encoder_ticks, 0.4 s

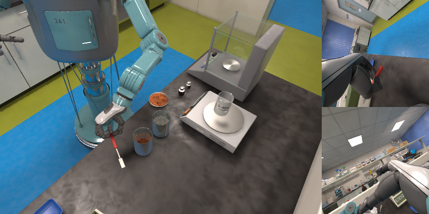R joints 40 39 -24 122 -114 28 -115, 492 -78 404, 9 99 -10, 92 -5 38, 96, tips 15 -12 123, 21 106 124, 4 106 125. L joints 59 26 -41 70 65 -60 -59, 649 176 116, 42 9 -90, -29 95 -5, 1, tips 18 -34 106, 19 -55 108, 6 -44 65. Torso joints 358. Camera 1074 281 780, -64 10 -76, 11 99 4
2499,2495,1779,3432,756,2371,735,96,15,-12,123,21,106,124,4,106,125,2715,2346,1582,2842,2785,1368,1371,1,18,-34,106,19,-55,108,6,-44,65,358

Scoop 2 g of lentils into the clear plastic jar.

2498,2502,1754,3405,777,2347,714,96,15,-12,123,21,106,124,4,106,125,2706,2322,1596,2797,2782,1370,1340,0,18,-36,105,19,-52,106,6,-44,65,400
